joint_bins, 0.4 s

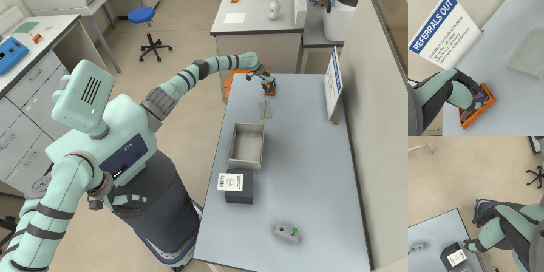R joints 103 54 -40 130 -112 128 7, 335 -62 1170, 51 59 -63, -36 -51 -78, 39, tips 12 13 104, 18 65 105, 3 65 105. L joints -31 73 27 44 135 -55 -35, 165 824 834, 1 -1 -100, -88 -48 -1, 14, tips 12 -26 105, 17 -53 105, 3 -53 105. Torso joints 226. Base. Camera 702 -62 1762, -51 36 -78, 72 67 -16

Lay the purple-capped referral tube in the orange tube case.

128 128 128 127 128 128 128 125 128 128 128 128 128 128 128 128 128 114 149 126 141 132 118 136 98 129 137 128 128 120 128 128 120 128 128 128 128 128
